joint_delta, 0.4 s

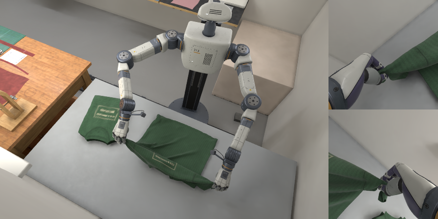R joints 81 48 -87 74 53 -40 41, 755 -325 187, 26 0 -97, 97 2 26, 1, tips 13 36 125, 21 51 126, 3 53 126, -13 48 122, -27 49 109. L joints 76 23 -95 35 83 -22 9, 832 250 88, 25 -4 -97, -95 16 -26, 0, tips 15 -40 124, 22 -51 126, 5 -49 127, -12 -46 122, -28 -49 109. Torso joints 717. Base. Camera 1175 -4 1299, -53 -12 -84, -27 96 4

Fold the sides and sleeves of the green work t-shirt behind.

R500500500500501500500499t507543476i497475487m502486493r500499500l500500500 L499500506495508498487500t501505497i499487500m499483500r498477502l497478502 B500500500
